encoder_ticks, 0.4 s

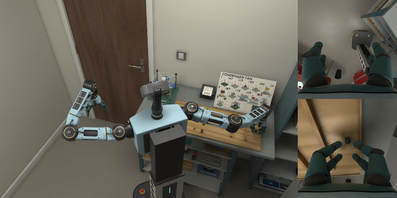R joints 105 133 -102 55 -98 84 -118, -40 -756 47, 0 0 -100, -74 -68 0, 26, tips 18 -21 131, 19 21 131, -19 21 131, -19 -21 131. L joints 126 80 -91 121 -66 115 -43, 338 321 314, 0 0 -100, 0 -100 0, 112, tips 19 66 131, 19 -66 131, -19 -66 131, -19 66 131. Torso joints 733. Base. Camera -838 340 1457, 69 -23 -69, -35 -94 -4
3245,3556,893,2677,932,3004,701,26,18,-21,131,19,21,131,-19,21,131,-19,-21,131,3478,2955,1007,3424,1300,3355,1553,112,19,66,131,19,-66,131,-19,-66,131,-19,66,131,733,0,0,2048

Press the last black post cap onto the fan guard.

3277,3553,852,2656,926,2976,693,25,18,-21,131,19,21,131,-19,21,131,-19,-21,131,3477,2955,1007,3424,1300,3355,1553,112,19,66,131,19,-66,131,-19,-66,131,-19,66,131,733,0,0,2048
